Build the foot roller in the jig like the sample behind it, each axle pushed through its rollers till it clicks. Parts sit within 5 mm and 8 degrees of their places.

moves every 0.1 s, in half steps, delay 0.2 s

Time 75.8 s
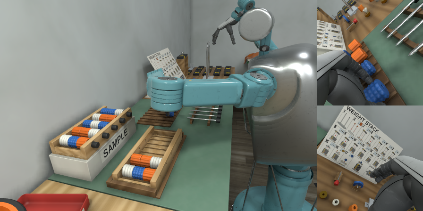C522 R593535561500600500420500560096t515488623i521606624m504606625e656535579 L507604482500600499467500406024t515480624i515427625m506456574e503549389

hold
Lt499500500i501502500
Lt500493498i501511498m500500499
Lt501486496i502518495m500500497
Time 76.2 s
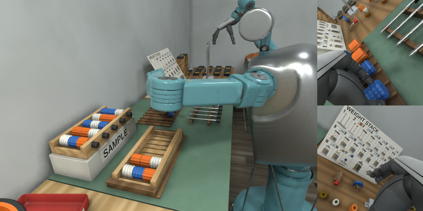C522 R593535561500600500420500560096t515488623i521606624m504606625e656535579 L507604482500600499467500406019t515476624i515427626m506456574e503549389

Lt502480494i503522493
L500486500i503521494m500500497
L500462500m500500497
L497444485m500500497
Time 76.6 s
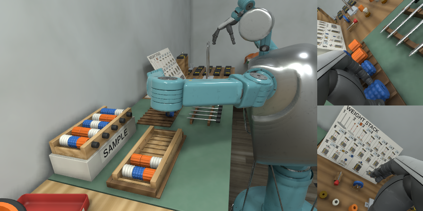C522 R593535561500600500420500560096t515488623i521606624m504606625e656535579 L507604482500600500467500406017t515475624i515430625m506456572e503549389

L492442457m500500497
L488456427
L485480406m500500497
L486496396
